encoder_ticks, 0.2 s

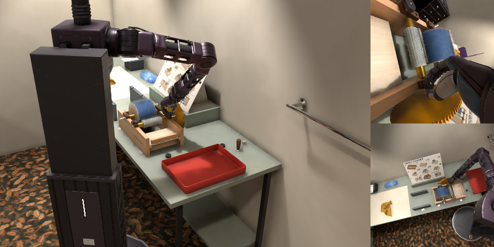R joints 64 68 -118 100 -6 -4 42, 405 -268 128, 31 -14 -94, 41 91 0, 21, tips 8 21 104, 20 54 105, 5 54 105, -8 34 52, -18 33 47. Torso joints 866. Base. Camera -1276 -477 963, 88 7 -47, 8 -100 1
2775,2818,705,3187,1980,2005,2530,21,8,21,104,20,54,105,5,54,105,-8,34,52,-18,33,47,866,0,0,2048

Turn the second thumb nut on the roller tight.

2596,2816,904,3289,1994,1676,2691,6,15,30,102,19,50,104,5,50,104,-8,34,50,-18,34,45,866,0,0,2048
